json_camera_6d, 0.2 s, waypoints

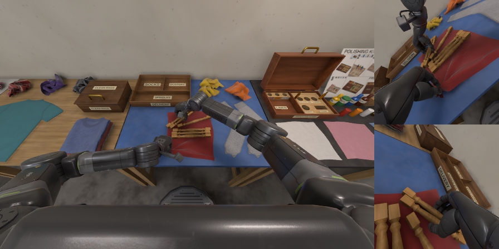R -34 -45 773, 0 57 82, -73 -57 39, 35, tips 15 21 124, 21 71 126, 4 70 125, -12 70 122, -28 67 109. L -95 131 626, 0 58 81, -18 80 -57, 0, tips 18 -47 125, 21 -61 126, 3 -46 125, -13 -47 122, -27 -49 109. Base. Head 0 54. Camera 623, 0 -58 -82
{"right": {"position": [-0.034, -0.045, 0.773], "rotation": [-0.688, 0.592, -0.419, -0.725, -0.565, 0.393], "gripper": 0.035, "thumb": [0.015, 0.021, 0.124], "index": [0.021, 0.071, 0.126], "middle": [0.004, 0.070, 0.125], "ring": [-0.012, 0.070, 0.122], "little": [-0.028, 0.067, 0.109]}, "left": {"position": [-0.095, 0.131, 0.626], "rotation": [0.983, 0.147, -0.109, -0.183, 0.799, -0.573], "gripper": 0.000, "thumb": [0.018, -0.047, 0.125], "index": [0.021, -0.061, 0.126], "middle": [0.003, -0.046, 0.125], "ring": [-0.013, -0.047, 0.122], "little": [-0.027, -0.049, 0.109]}, "base": [0.000, 0.000, 0.000], "head": [0.000, 0.951]}

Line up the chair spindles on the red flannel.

{"right": {"position": [-0.034, -0.047, 0.771], "rotation": [-0.695, 0.587, -0.416, -0.719, -0.569, 0.398], "gripper": 0.020, "thumb": [0.016, 0.034, 0.122], "index": [0.021, 0.063, 0.124], "middle": [0.004, 0.066, 0.123], "ring": [-0.013, 0.068, 0.122], "little": [-0.028, 0.068, 0.109]}, "left": {"position": [-0.095, 0.131, 0.626], "rotation": [0.983, 0.148, -0.108, -0.183, 0.800, -0.572], "gripper": 0.000, "thumb": [0.017, -0.068, 0.116], "index": [0.020, -0.046, 0.122], "middle": [0.004, -0.042, 0.122], "ring": [-0.013, -0.048, 0.122], "little": [-0.027, -0.049, 0.109]}, "base": [0.000, 0.000, 0.000], "head": [0.000, 0.950]}
